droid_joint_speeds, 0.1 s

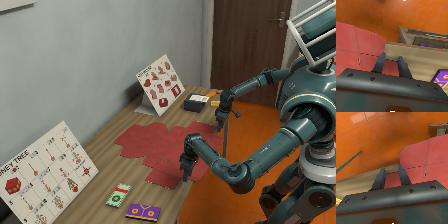R joints 53 46 -75 103 55 -79 60, 450 -213 820, 14 -2 -99, 8 100 -1, 34. L joints 49 45 -66 94 56 -79 40, 487 236 821, 14 -1 -99, 9 100 0, 34. Torso joints 431. Base. Camera 129 1234 1763, 35 -79 -49, -92 -39 -3

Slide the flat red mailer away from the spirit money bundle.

[-0.09, -0.07, -0.06, -0.12, -0.15, 0.11, 0.05, 1.00, -0.06, -0.09, -0.02, -0.21, 0.02, 0.10, -0.11, 1.00, 0.000, 0.000, 0.000, 0.00]
